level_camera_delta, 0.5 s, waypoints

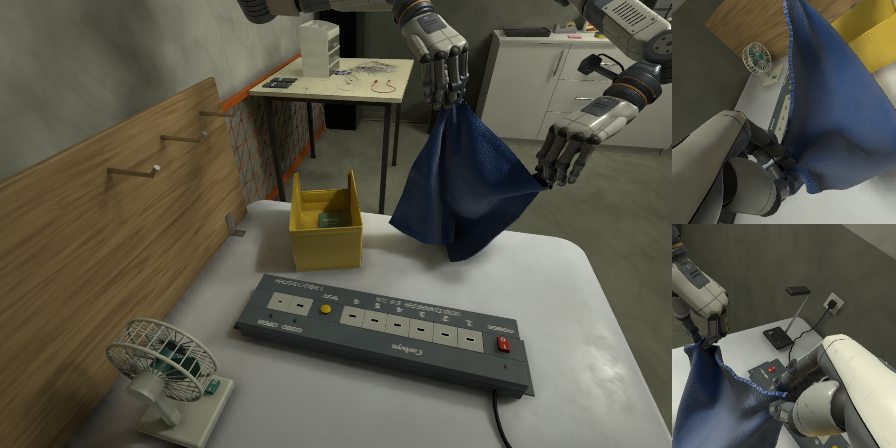R 195 190 585, 25 96 -10, 28 -16 -95, 0, tips 15 41 124, 23 53 126, 4 53 126, -13 47 122, -27 49 110. L 376 306 514, -13 99 -9, 94 15 32, 0, tips 16 -43 123, 21 -59 125, 4 -57 125, -13 -52 122, -27 -55 110. Camera 1259, -2 62 78, 100 3 0

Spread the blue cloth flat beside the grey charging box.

R498500507504497500500t503520491i498489495m500494497r500501500 L508477509500502499500t501487495i499512496m500505498r500500500l500500500
